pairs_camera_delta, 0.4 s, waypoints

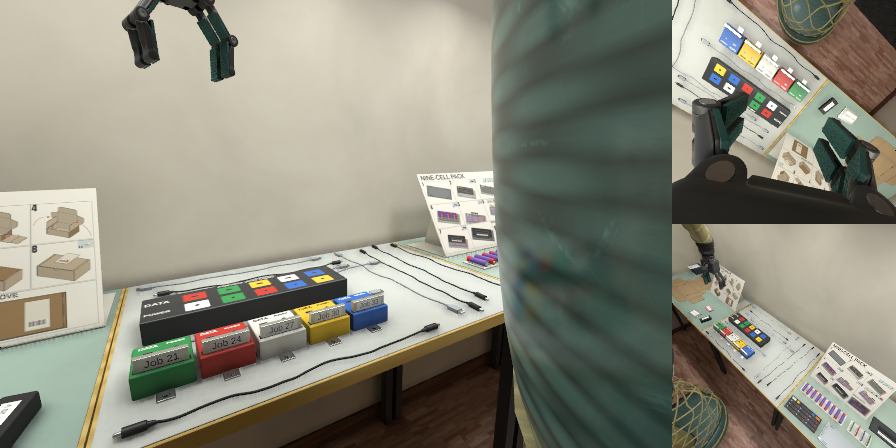R -208 -222 445, 2 98 19, -66 16 -74, 94. Base. Camera 1096, -2 -98 -20

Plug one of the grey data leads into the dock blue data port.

position x=+98 y=+77 z=+88 rotation rx=-5.5 ry=+1.4 rz=-6.5 grip=-64 | base forward=+0 left=+0 turn_left=+0.0
